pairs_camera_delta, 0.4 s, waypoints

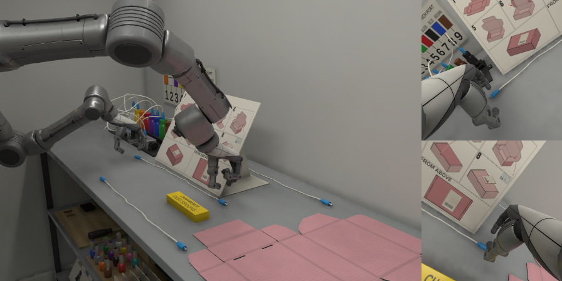R 37 129 1200, 1 96 28, 83 -17 54, 11, tips 17 32 122, 18 70 124, 7 47 80, -11 43 71. L -294 38 1577, 1 96 28, -83 16 -53, 32, tips 14 -18 125, 16 -84 126, 7 -47 80, -11 -43 71. Base. Camera 1361, -1 -96 -28

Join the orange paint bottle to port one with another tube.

R: position x=+0 y=+0 z=+0 grip=+1 thumb thumb_x=+0 thumb_y=+0 thumb_z=+0 index index_x=+0 index_y=+0 index_z=+0 middle middle_x=+0 middle_y=+0 middle_z=+0 ring ring_x=+0 ring_y=+0 ring_z=+0 | L: position x=+18 y=-15 z=+13 rotation rx=+0.0 ry=+0.0 rz=+0.1 grip=-14 thumb thumb_x=+1 thumb_y=-8 thumb_z=-2 index index_x=+2 index_y=+11 index_z=-2 middle middle_x=+0 middle_y=+0 middle_z=+0 ring ring_x=+0 ring_y=+0 ring_z=+0
